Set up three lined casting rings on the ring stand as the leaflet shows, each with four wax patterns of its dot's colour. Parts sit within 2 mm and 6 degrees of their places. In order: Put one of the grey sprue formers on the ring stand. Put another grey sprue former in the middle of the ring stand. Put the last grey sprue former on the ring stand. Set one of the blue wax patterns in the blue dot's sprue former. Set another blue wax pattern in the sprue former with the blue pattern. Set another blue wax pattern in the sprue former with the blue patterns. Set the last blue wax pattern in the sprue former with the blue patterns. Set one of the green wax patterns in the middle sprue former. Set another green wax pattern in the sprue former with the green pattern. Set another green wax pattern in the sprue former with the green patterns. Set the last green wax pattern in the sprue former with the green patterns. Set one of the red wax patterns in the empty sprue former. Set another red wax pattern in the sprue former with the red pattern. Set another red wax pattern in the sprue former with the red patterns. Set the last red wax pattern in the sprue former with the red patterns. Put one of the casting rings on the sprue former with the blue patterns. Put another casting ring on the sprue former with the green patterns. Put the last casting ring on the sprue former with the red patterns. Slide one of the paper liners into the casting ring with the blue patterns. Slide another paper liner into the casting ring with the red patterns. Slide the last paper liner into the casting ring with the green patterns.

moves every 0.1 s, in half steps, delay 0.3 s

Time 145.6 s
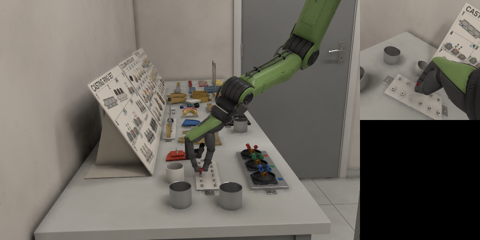C517 R506592448500599486400500499000t515536625i516558626m506544575r490540566e587523500

R528454521498480516500m500500497r500500497
R551456537498462524500
R569466551497450526500t501508498m500500497r500501497
R577476558498444522500
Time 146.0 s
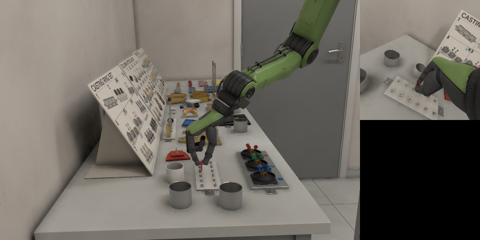C517 R508585450495599486400494493000t515537624i517557626m506544570r490540562e589521507

R578484560498442518500m500500497
R579488558497442512500m500500497r500501499
R578492560495442510500
R578494562493442507500
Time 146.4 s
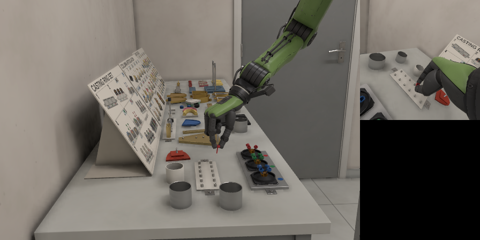C517 R523579461486597481413478456000t515537624i517557626m506544567r490541559e595505531

R578498564489448507500
R576502564487456507500
R567516553491474511500
R551530537493492513500
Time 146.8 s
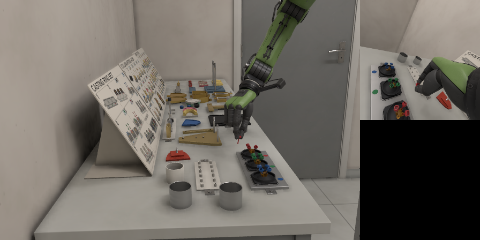C517 R539578474489595471439470426000t515537624i517557626m506544565r490542558e593488544

R527534515493508505500
R506528499496516498500
R497516494
R496506498500504498500
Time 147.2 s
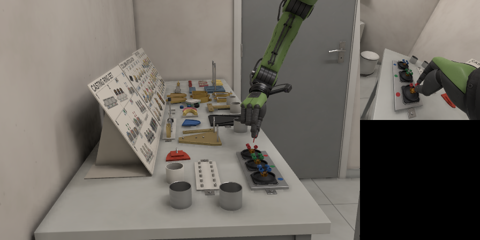C517 R550583482485592464449462423000t515537624i517557626m506544565r490542558e601490544

hold
hold
R500502500500502500500
R498504500
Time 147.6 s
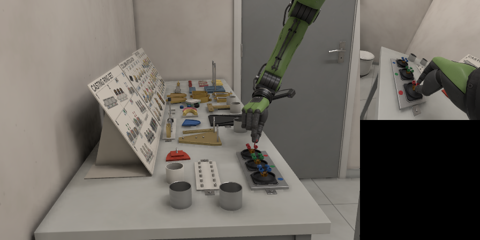C517 R549585481485592464444462426000t515537624i517557626m506544565r490542558e603492543

R496504498498504500500
R496506498t502508498i500492498
R498506498498504498500
R500506498500504498500
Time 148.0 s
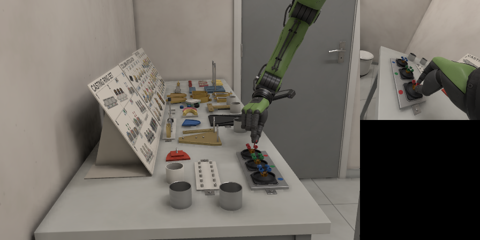C517 R549586481484592464443462427000t515537624i517557626m506544565r490542558e603493542

hold
R500502500
hold
hold
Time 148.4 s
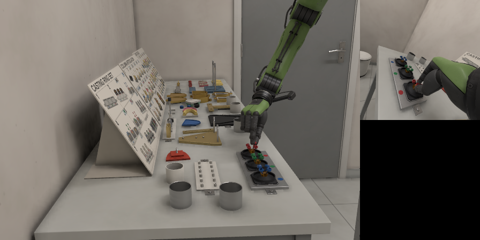C517 R549587481484592464441462429000t516537625i516557626m506544565r490542558e604494541

R500502500498502500500
R500504498498504500500
R500506498
R498504498500502500500
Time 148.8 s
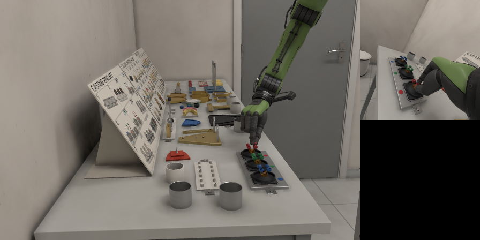C517 R549587481484592463440462429000t516537625i516557626m506544565r490542558e604495541

hold
hold
hold
Rt501504499i501495499
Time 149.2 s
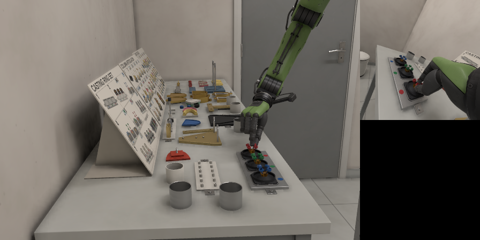C517 R548588481484592463439461431000t516537625i516557626m506544565r490542558e605496540

Rt499500500i500499500
Rt500498500i500501500
Rt500497500i500503500
Rt500496500i499504500
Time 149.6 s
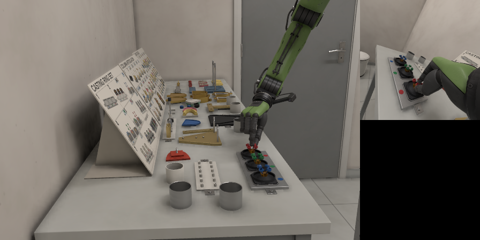C517 R548588481484592463439461431000t516537625i516558627m506544565r490542558e605496540

Rt500495499i499506499m500500502r500499502
Rt500497500m500499505r500499505
Ri500502499m500500504r500499505
Rm500501504r500499505
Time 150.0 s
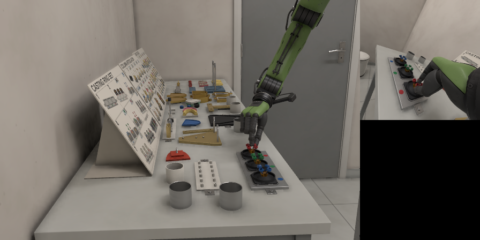C517 R548588481484592463439461431004t515533625i515561627m506544565r490542558e605496540

Ri500499500m500501503
R502492502502496500500r500500502
R506476505504486502500m500500502
R506464505502482500500m500500502r500500501
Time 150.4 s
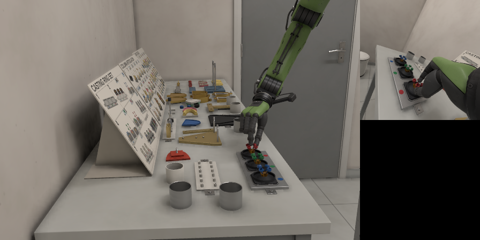C517 R548588481484592463439461431008t515531625i515563625m507544571r490540565e605496540

R502460504498482496500
R498468502499488494500
R498484500498494496500m500499501
hold
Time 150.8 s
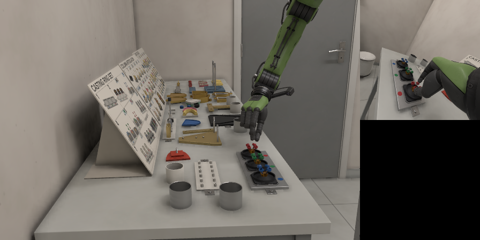C517 R549583481487592463446462425008t515531625i515563626m507544573r490540566e602491543

hold
hold
Rt499496500i500506501m499500504
Rt499483502i499520502m499504521
